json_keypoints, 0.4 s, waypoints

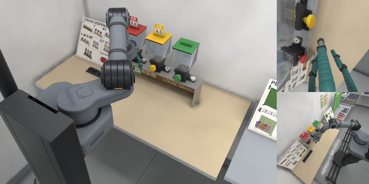R 657 178 207, 34 -4 -94, -47 -87 -14, 66. Base. Camera -329 -513 1164, 60 40 -69, 55 -83 -1
{"arm": {"points": [616.7, 182.0, 319.8, 677.5, 215.1, 212.8, 637.1, 140.4, 201.1]}, "base": [0.0, 0.0, 0.000]}

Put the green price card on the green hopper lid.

{"arm": {"points": [607.5, 80.7, 425.3, 667.0, 109.0, 316.4, 626.5, 35.0, 308.0]}, "base": [0.0, -0.1, 0.000]}
